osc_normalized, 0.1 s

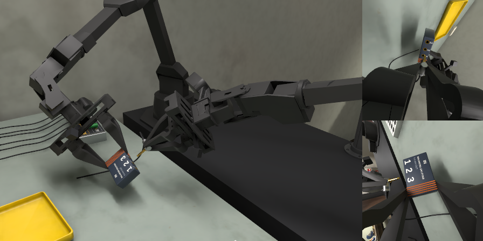R 382 -204 923, -44 55 -71, 74 -22 -64, 45. L 328 -156 957, 64 -60 -48, 63 5 77, 10. Camera 609 343 1257, -53 -75 -40, -82 58 0

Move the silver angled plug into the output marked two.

[0.000, 0.000, 0.000, 0.000, 0.000, 0.000, -0.05, 0.014, 0.001, -0.015, 0.003, 0.001, 0.005, 1.00]
